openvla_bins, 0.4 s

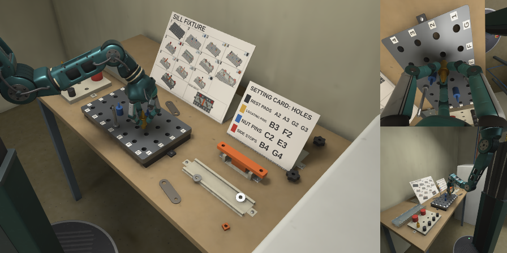R -153 -26 1055, -3 76 65, -100 -6 3, 18, tips 0 -16 152, 14 8 152, -16 9 152. Base. Camera 776, 1 -76 -66

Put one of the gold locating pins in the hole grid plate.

133 139 126 129 132 129 5 128 128 128 129 129 128 128 129 128 128 128 128
